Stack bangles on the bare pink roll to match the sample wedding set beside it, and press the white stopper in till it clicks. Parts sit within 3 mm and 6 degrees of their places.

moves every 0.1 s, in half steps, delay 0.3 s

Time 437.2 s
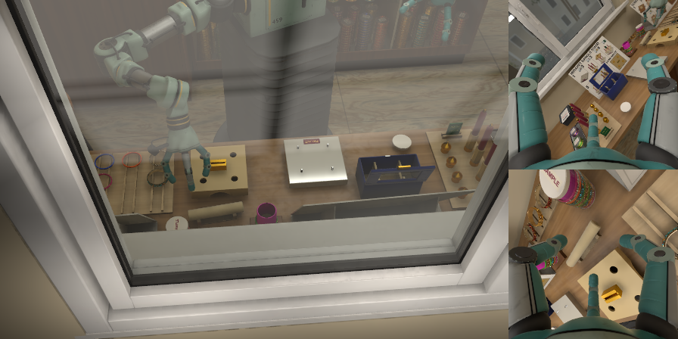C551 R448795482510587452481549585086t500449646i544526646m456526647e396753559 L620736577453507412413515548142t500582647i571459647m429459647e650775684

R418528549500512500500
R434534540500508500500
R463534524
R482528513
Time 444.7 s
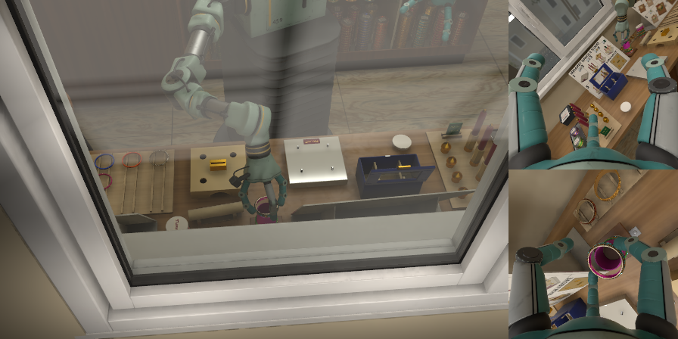C551 R503788451514587454474548583068t500459646i537521647m463521646e447754527 L620736577453507412413515548142t500582647i571459647m429459647e650775684

R498524501
R498536501m511499499
R498548501
R498548501
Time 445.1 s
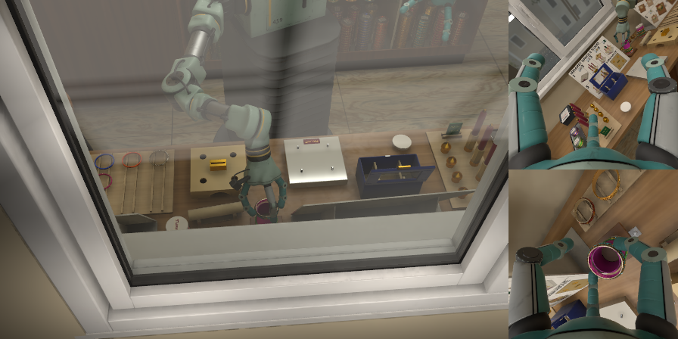C551 R504791451514588454474548583068t500459646i537521647m463521647e447756527 L620736577453507412413515548142t500582647i571459647m429459647e650775684

R498536501i490498498m512498498
R498518501
hold
Ri489499498
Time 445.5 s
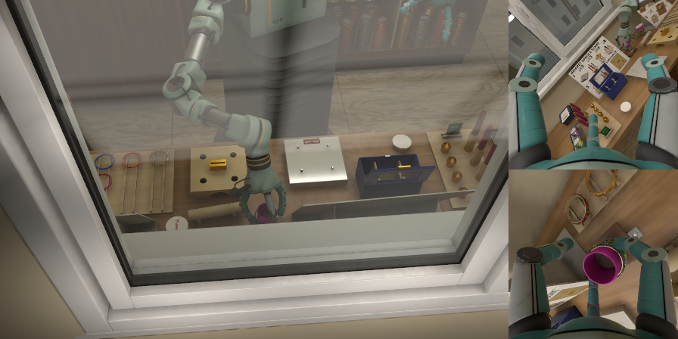C551 R504800451514588454474548583068t500459646i537521647m463522647e446760527 L620736577453507412413515548142t500582647i571459647m429459647e650775684

hold
Rm512498498
Rt500495501i493501499m508501499
Rt500489500i499505499m502504499
Ri500506500m500505499
Ri501506500m499506500
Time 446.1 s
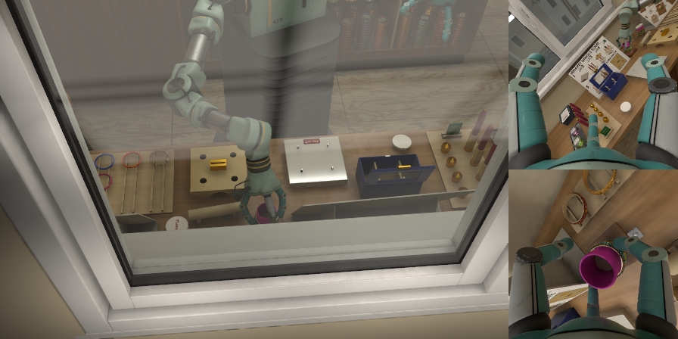C551 R504801451514587454474548583068t500459646i537521646m463521647e446762528 L620736577453507412413515548142t500582647i571459647m429459647e650775684

Ri502505500m498505500
Ri503503500m497503500
Ri504502500m496501500
Ri505499500m495499500
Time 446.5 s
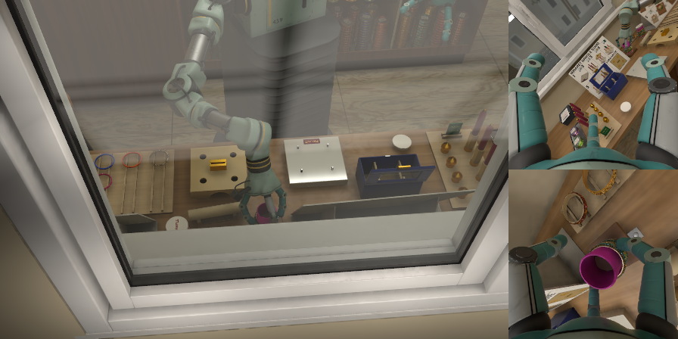C551 R504802451514588454474548583079t500449646i538525646m462525646e446762528 L620736577453507412413515548142t500582647i571459647m429459647e650775684

R498494501i504498500
R498478501m497499500
R497456503
R490426506
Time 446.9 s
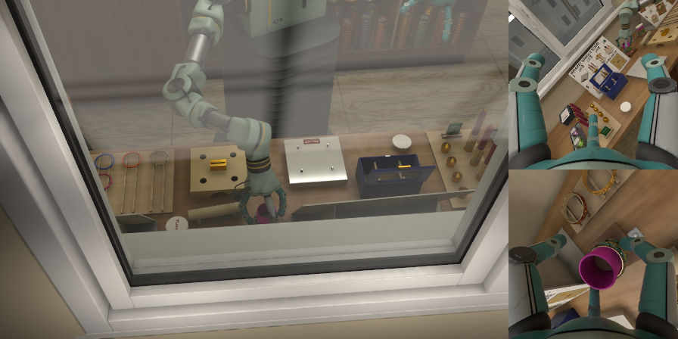C551 R504802451514588454474548583086t500448646i542528646m458527646e446762528 L620736577453507412413515548142t500582647i571459647m429459647e650775684

R478410514
R448428531500506500500
R419462550500512500500
R399492560502516499500
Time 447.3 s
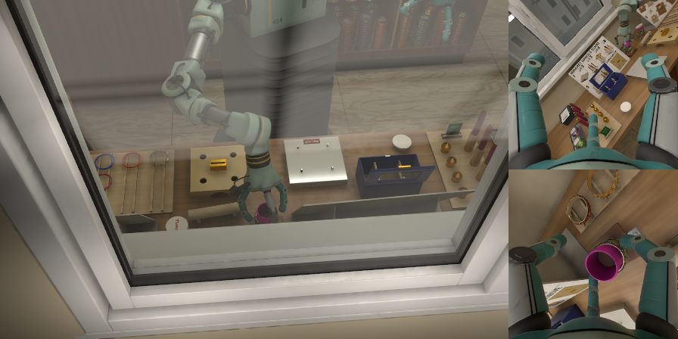C551 R503793451514587454474549583087t500448646i544526646m455526646e445755527 L620736577453507412413515548142t500582647i571459647m429459647e650775684

R396504563502520499500
R399512563503522500500
R401514566501524502500
R401516566501526502500
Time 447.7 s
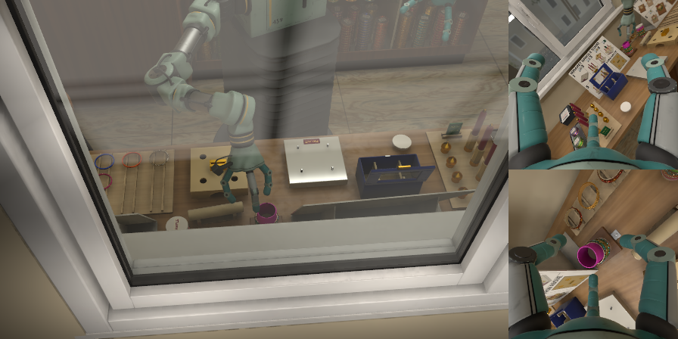C551 R490786458512587452479549585087t500448646i544526646m455526646e432753531 L620736577453507412413515548142t500582647i571459647m429459647e650775684

R401516566500528500500
R400516565502528499500
R400516565502528499500
R401516566503530500500
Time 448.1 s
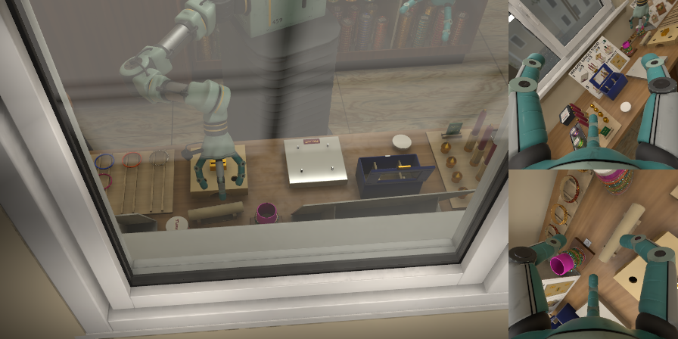C551 R471788470504587452492549587087t500448646i544526646m455526646e415754541 L620736577453507412413515548142t500582647i571459647m429459647e650775684

R403516565501530502500
R403516565500530500500
R401516563500528500500
R401516566502528499500
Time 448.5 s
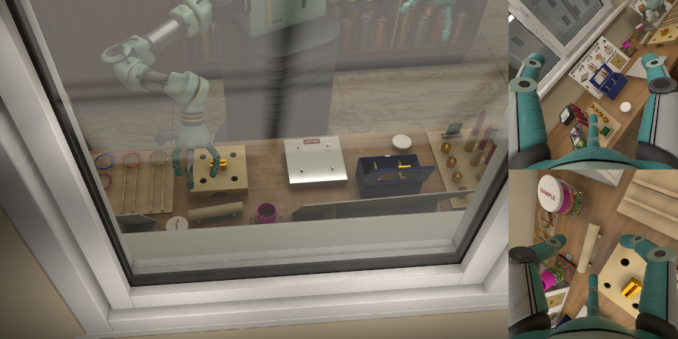C551 R452792482495588452509548587087t500448646i544526646m455526646e400753553 L620736577453507412413515548142t500582647i571459647m429459647e650775684

R401516566503526500500
R401516566503526500500
R401516563500524500500
R401516563500520500500
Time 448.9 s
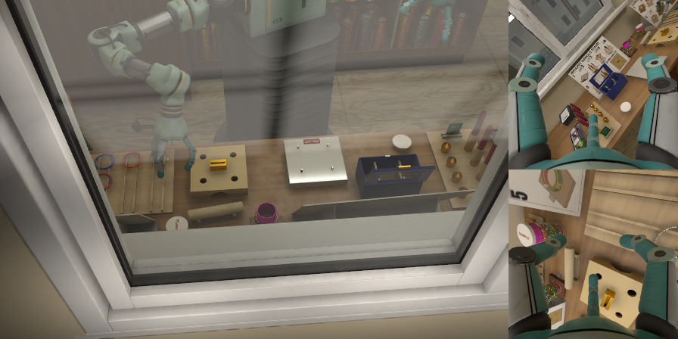C551 R433795494486587454525548584087t500448646i544526646m455526646e389749568 L620736577453507412413515548142t500582647i571459647m429459647e650775684

R404518564500518500500e472472590
R415524557500512500500
R431532546500508500500
R458532528
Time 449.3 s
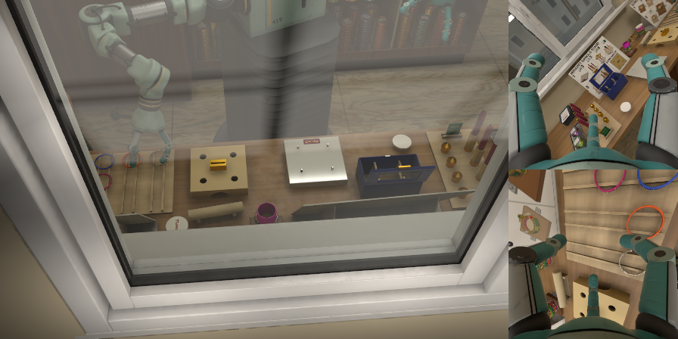C551 R411799507479588457539548579087t500448646i544526646m455526646e380740589 L620736577453507412413515548142t500582647i571459647m429459647e650775684

R480528514
hold
hold
R500498503
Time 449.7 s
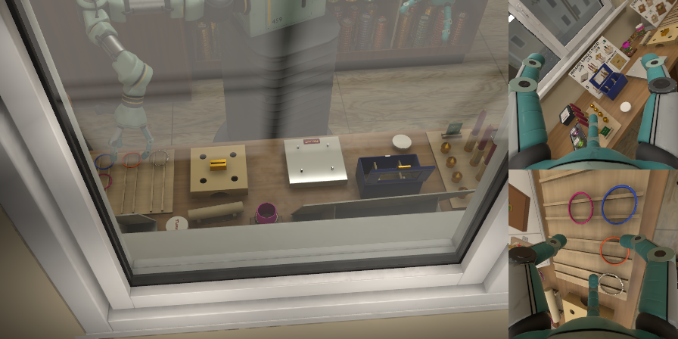C551 R400805514477588458543548577087t500448646i544526646m455526646e378739597 L620736577453507412413515548142t500582647i571459647m429459647e650775684

R500498503
hold
hold
hold
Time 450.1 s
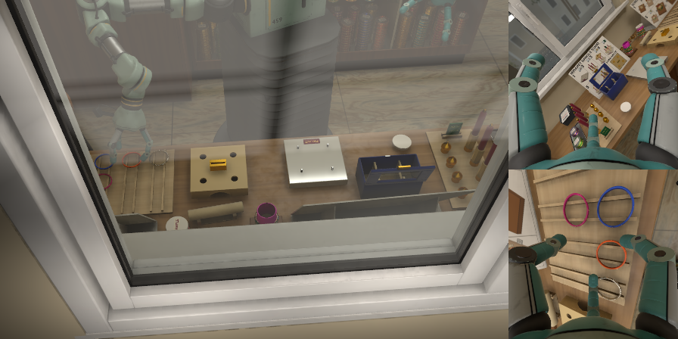C551 R399807514477588458543548577087t500448646i544526646m455526646e378739598 L620736577453507412413515548142t500582647i571459647m429459647e650775684

hold
hold
R503496500
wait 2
R498498501
hold
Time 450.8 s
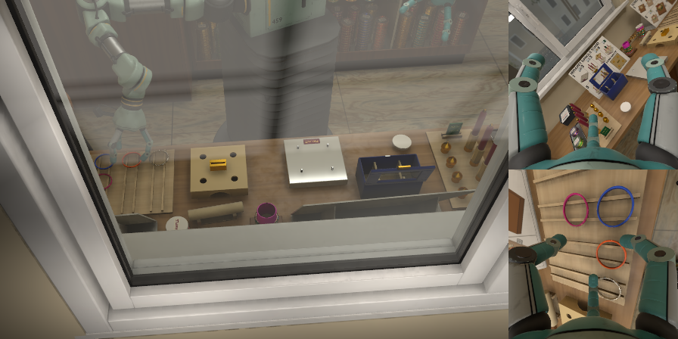C551 R400807514477588458543548577087t500448646i544526646m455526646e378739597 L620736577453507412413515548142t500582647i571459647m429459647e650775684

hold
R500508503t500503500i497498500m503498500
R500520503t500508500i491494500m509494500
R498530501t500504500i496497500m504497500
R497534503t500499500i502501500m499501500
R498530501m496503500
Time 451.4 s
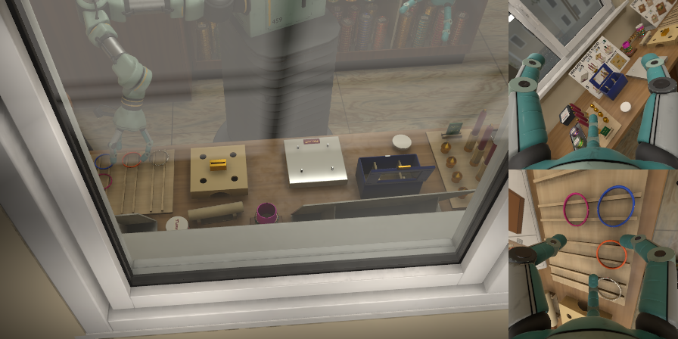C551 R400808514477588458543548577085t500449646i543525646m456525646e378739597 L620736577453507412413515548142t500582647i571459647m429459647e650775684

R500522503
hold
R500502503
Rm499501500
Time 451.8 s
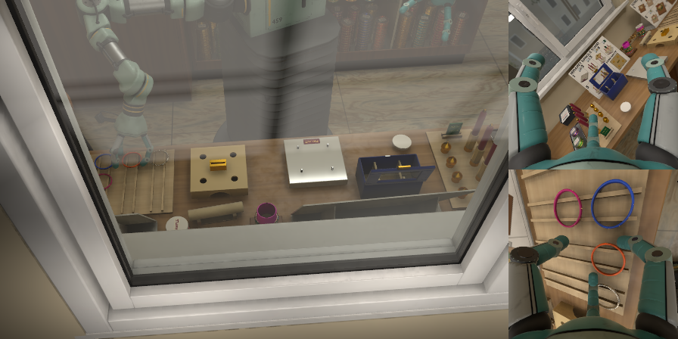C551 R399814514477588458543548577082t500451646i543525646m458525646e378740595 L620736577453507412413515548142t500582647i571459647m429459647e650775684

hold
Ri501502501m498502501
Rt500504501i496499501m504499501
Rt500505500i495498500m505498500
Rt500505500i495498500
R498502501t500505500i495498500m505498500
Rt500505500i495498500m504498500
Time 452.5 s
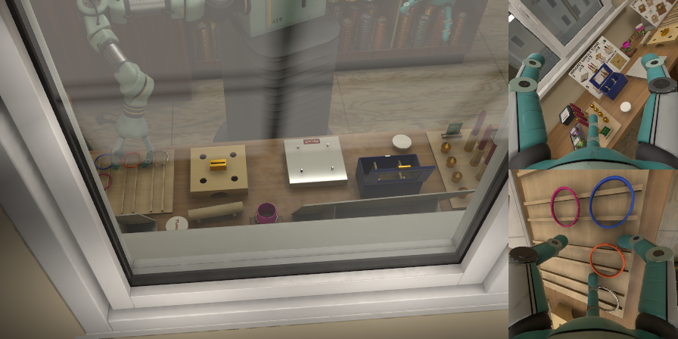C551 R399815514477588458543548577080t500452647i542523647m458523647e378740595 L620736577453507412413515548142t500582647i571459647m429459647e650775684

Rt500503500m504498500
Rt500513497i483491496m517491496
Rt500522493i471484489m529484489
R498494501t500522493i469484488m531484488
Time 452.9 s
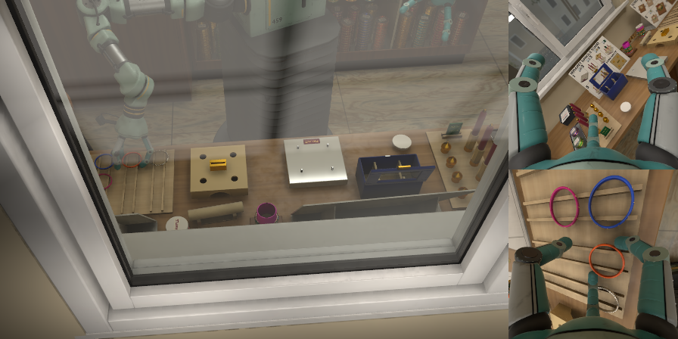C551 R399815514477588458543548577069t500458647i538521646m463521646e378740595 L620736577453507412413515548142t500582647i571459647m429459647e650775684

R500476503t500491502i500504501m500505501
R504456499i500511502m498509502
R527436485t500483505i499513502m498510502
R552430469500498500500i498507501m501507501
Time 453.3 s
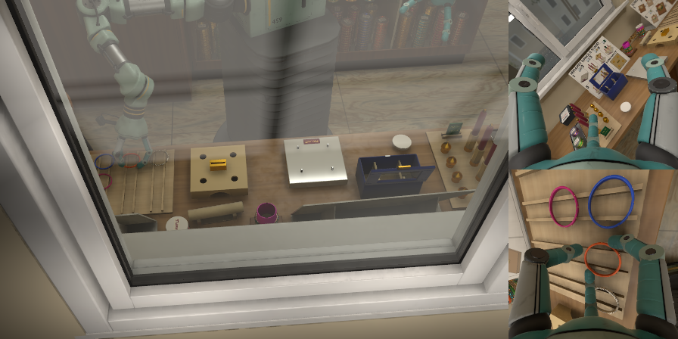C551 R399815514477588458543548577047t500478641i535510645m465510645e378740595 L620736577453507412413515548142t500582647i571459647m429459647e650775684

R579442451500492500500i498504500m503506500
R592460442500486500500i498502500m504505500
R600472438500480500500i497501499m504502499
R601476437500478500500i496499499m504500499
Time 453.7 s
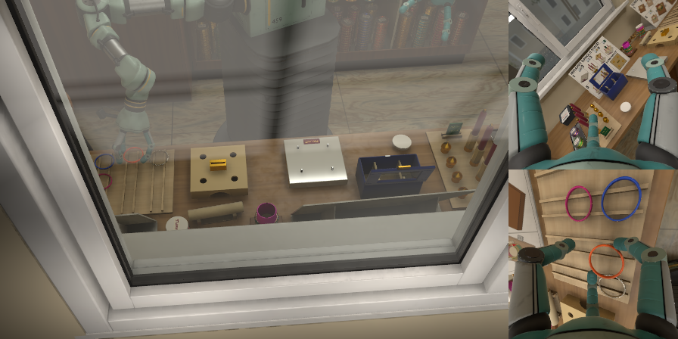C551 R405804510477588458542548577068t500461646i536523647m462521647e380740590 L620736577453507412413515548142t500582647i571459647m429459647e650775684

R601476437500474500500i496498499m504498499
R601476437500472500500i496497499m504497499
R600474438500468500500i495497499m505496499
R601474437500468500500i495497499e556522415
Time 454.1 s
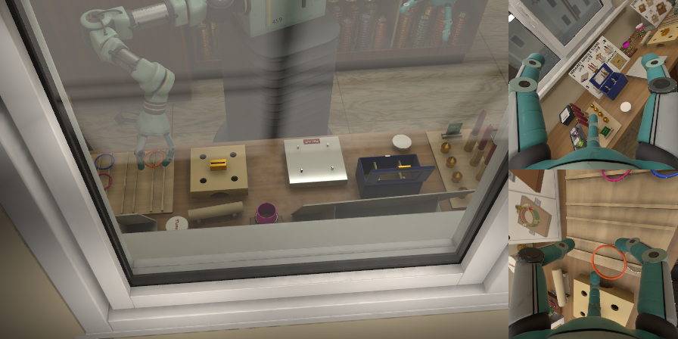C551 R422799500482588456534548581069t500461646i537524647m463525647e384746577 L620736577453507412413515548142t500582647i571459647m429459647e650775684

R601476437497468500500i495497500m506496500e561518421
R601474437497466500500i494497500e566510423
R600476438499466498500e569514427
R600476438500466500500m506498499e572506430
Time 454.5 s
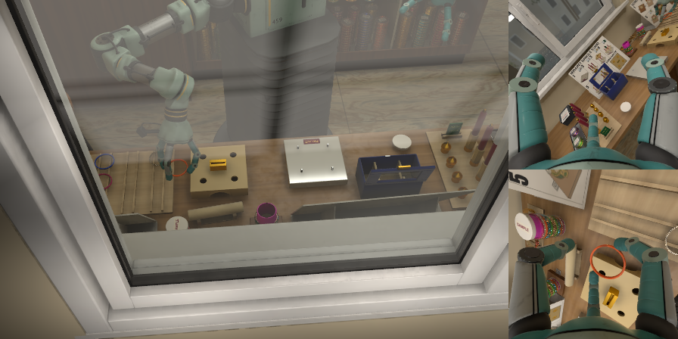C551 R442795488491588454517547587067t500460646i536522646m464522647e394752561 L620736577453507412413515548142t500582647i571459647m429459647e650775684

R601476437500468500500i493498499e582506430
R601474437497470500500m507498499e584502436
R601474437497472500500e591500438
R600478438497474500500e591492443
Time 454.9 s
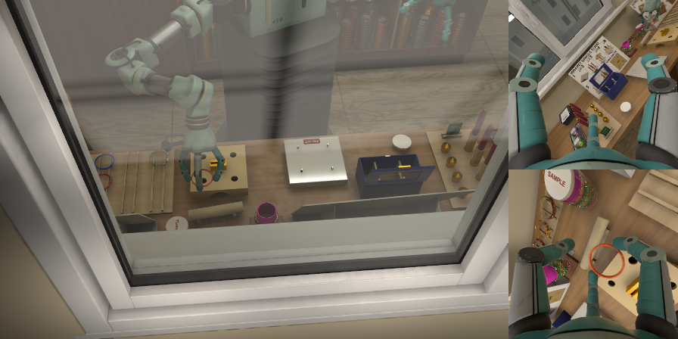C551 R464791474502588453495547588065t500460646i536520647m464520647e411754544 L620736577453507412413515548142t500582647i571459647m429459647e650775684

R601484440500478500500i492499498m507499498e601492445
R601486440499482498500m508499498
R595492445499488498500
R580502455i492499499
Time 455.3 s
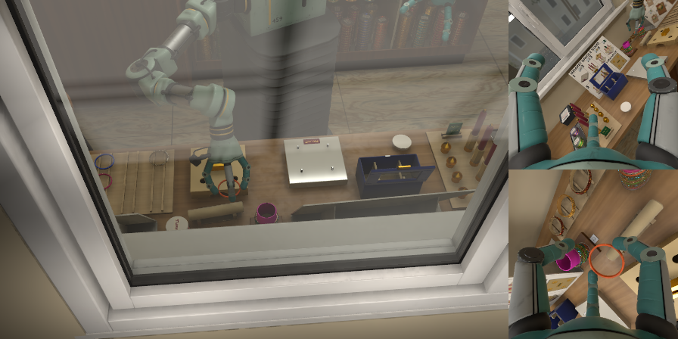C551 R481787464510588454481547586065t500460646i536520647m464520647e424753535 L620736577453507412413515548142t500582647i571459647m429459647e650775684

R553510470
R528514484i491499499
R507512496m509499499
R500506500
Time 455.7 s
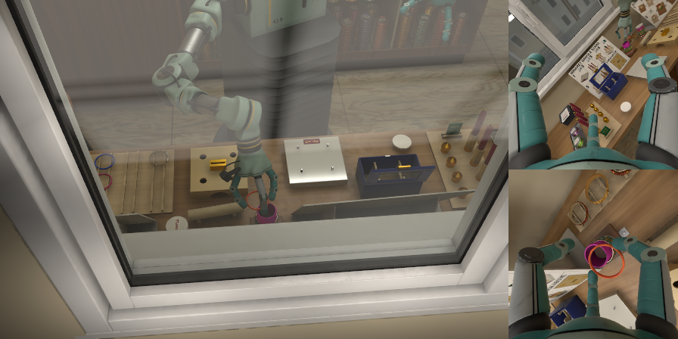C551 R500786453514588455474547584065t500460647i536520646m464520646e442752528 L620736577453507412413515548142t500582647i571459647m429459647e650775684

Ri490499499
hold
Ri490499498
Rm510499498
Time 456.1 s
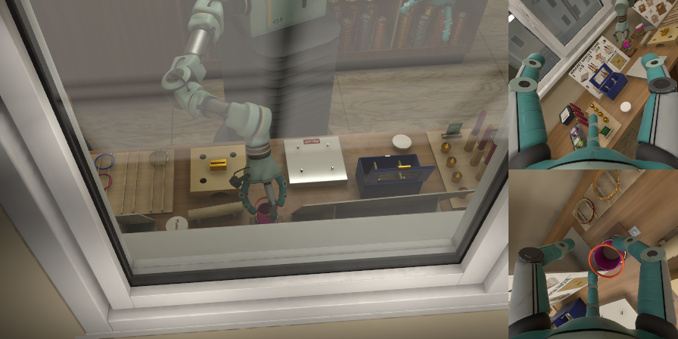C551 R503789451514588455474548584065t500460647i536520647m464520647e447753527 L620736577453507412413515548142t500582647i571459647m429459647e650775684

Ri490499498
hold
Rm511500498
R497496503i489499498
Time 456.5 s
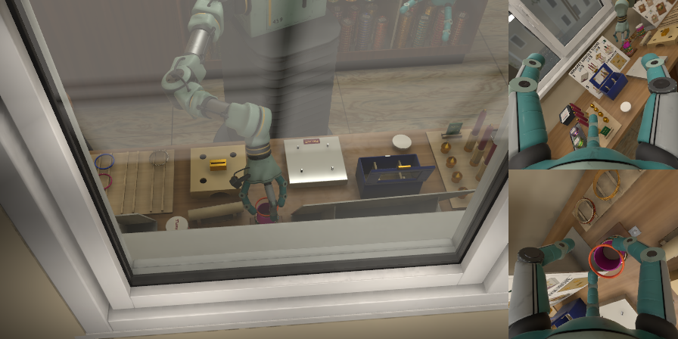C551 R504789451514588454474548584065t500460647i535520647m464520647e447753527 L620736577453507412413515548142t500582647i571459647m429459647e650775684

R494496502
hold
hold
Rm512499498
Rm512498498
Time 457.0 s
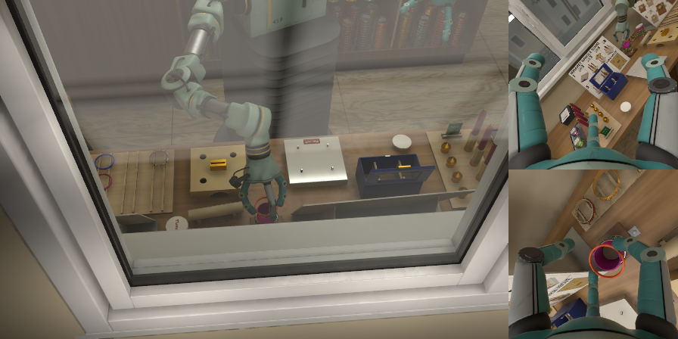C551 R503789451514588454474548584065t500460646i536520647m464521647e446753527 L620736577453507412413515548142t500582647i571459647m429459647e650775684

hold
R500502500i488500498
R500506497
R502514496
R502518499
R501524502m513498498
R498532501
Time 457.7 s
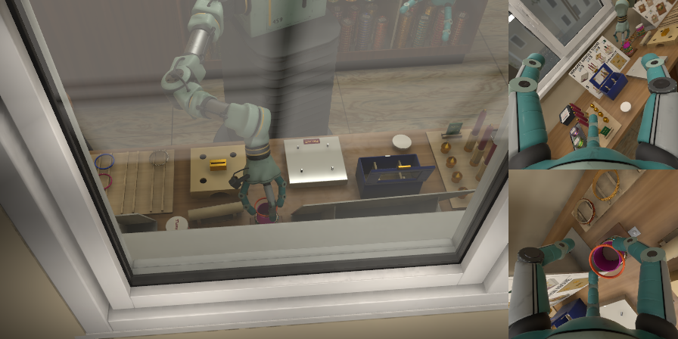C551 R503789451514588454474548584065t500460647i535520647m464521647e447754527 L620736577453507412413515548142t500582647i571459647m429459647e650775684

R498534501i487499497m513497498
R497530503
R498518501
R498508501i487498498m514497498
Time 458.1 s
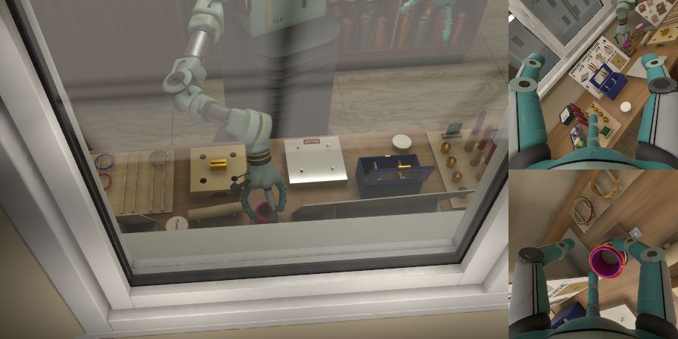C551 R504795450514588455474548584065t500460647i535521647m464521647e447757527 L620736577453507412413515548142t500582647i571459647m429459647e650775684

hold
hold
hold
Rm514498497
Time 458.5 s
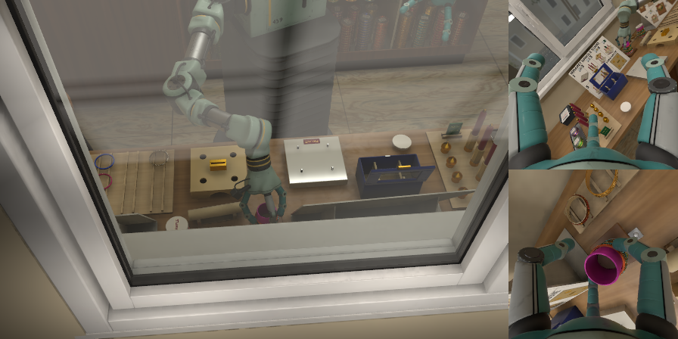C551 R504799450514588454474548584065t500460647i535521646m464520647e447759527 L620736577453507412413515548142t500582647i571459647m429459647e650775684

Ri486497497
hold
R498500501m514498497
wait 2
Rm515499497
Ri485498497
Rt500495500i489500498m511501498
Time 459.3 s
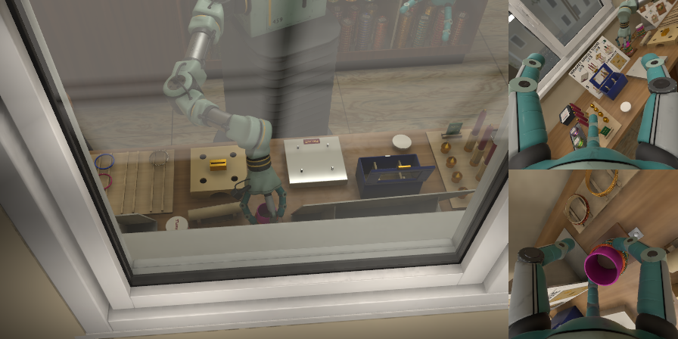C551 R504799450514588454474548584064t500460647i536520646m465519647e447759527 L620736577453507412413515548142t500582647i571459647m429459647e650775684

Rt500489500i495504499m504505498
Ri496504499m503506499
Ri498505499m502506499
Ri499505500m501505500
Ri500505500m500504500
Ri501504500m499504500
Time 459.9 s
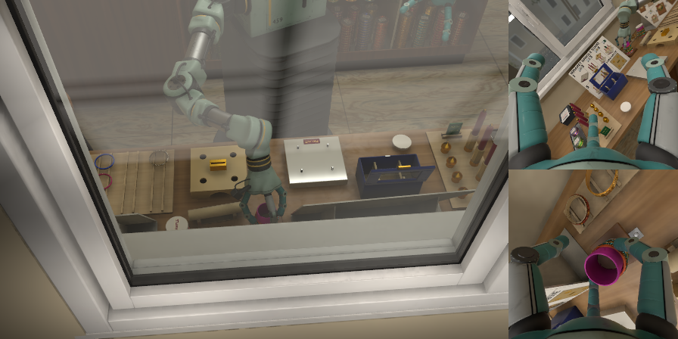C551 R504799450514588454474548584073t500451647i536522646m464523646e447759527 L620736577453507412413515548142t500582647i571459647m429459647e650775684

Ri502504500m498503500
Ri503503500m497502500
Ri503502500m497502500
R498492501i504499500m496499500
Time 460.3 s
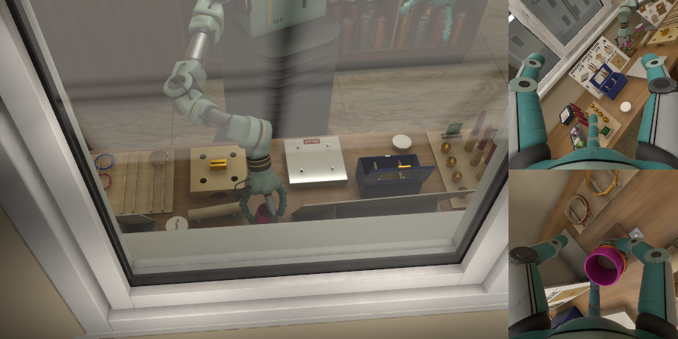C551 R504799450514588454474548584079t500450646i538526646m462526646e447759527 L620736577453507412413515548142t500582647i571459647m429459647e650775684

R498476501
R495454504i503498500m498498500
R482432516
R464422531
R436446552500504500500
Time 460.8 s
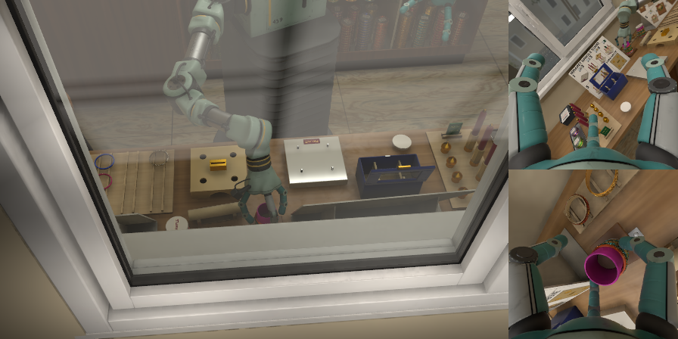C551 R504798450514588454474548584084t500450647i542526646m458527646e447758527 L620736577453507412413515548142t500582647i571459647m429459647e650775684

R418480567500506500500
R405506576503508500500
R403516578503510500500
R405520579503510500500
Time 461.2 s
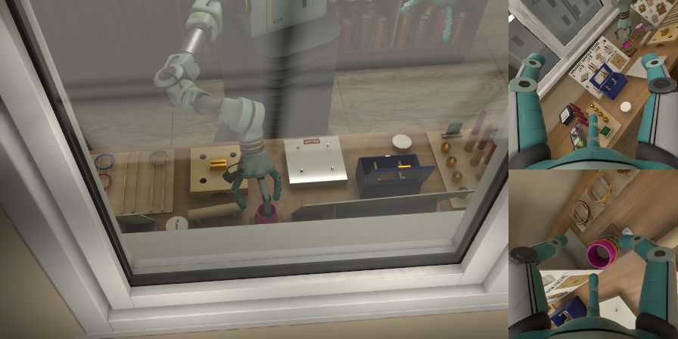C551 R498786455514588454474548584084t500450647i544525646m457526646e439752529 L620736577453507412413515548142t500582647i571459647m429459647e650775684

R406520581503512500500
R406520581503512500500
R407520579503512500500
R406520578502512499500
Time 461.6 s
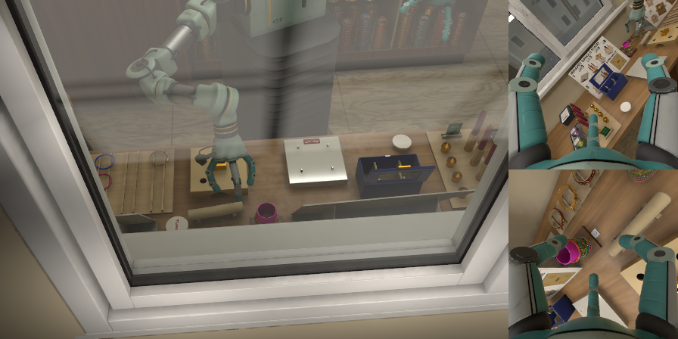C551 R478789471510588454480548586084t500450647i544525646m457526646e415754541 L620736577453507412413515548142t500582647i571459647m429459647e650775684

R406518578502512499500
R405518579503512500500
R407518579503512500500
R407520579503512500500
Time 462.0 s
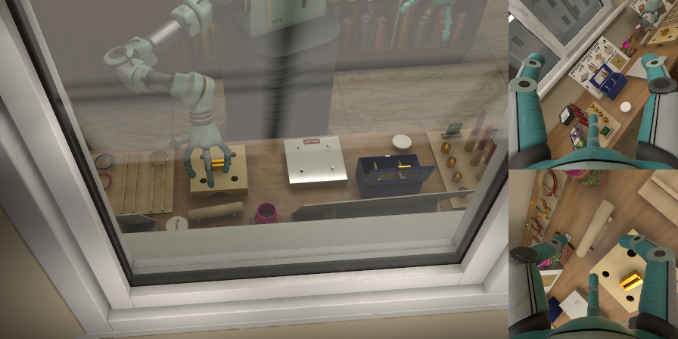C551 R462793484507588454486547587084t500450647i544525646m457526646e402754552 L620736577453507412413515548142t500582647i571459647m429459647e650775684

R407520579501510502500
R407520579501510502500
R409520578500508500500
R419526569502506499500
